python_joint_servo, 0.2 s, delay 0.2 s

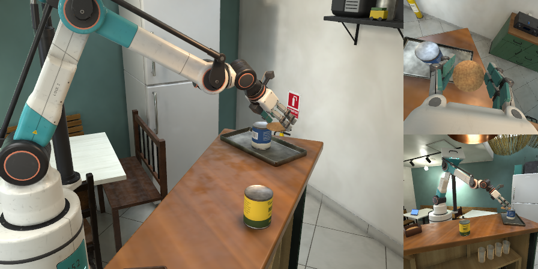R joints -36 27 120 17 48 156, 641 516 169, 42 57 -71, 81 -59 0, 78. Torso joints 351. Camera 786 -704 594, -31 88 -37, 94 33 0
arm.servo_j([-0.633, 0.471, 2.087, 0.292, 0.829, 2.723])
arm.gripper.move(0.078)
torso.move(0.351)

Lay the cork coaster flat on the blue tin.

arm.servo_j([-0.754, 0.531, 2.085, 0.273, 0.816, 2.752])
arm.gripper.move(0.068)
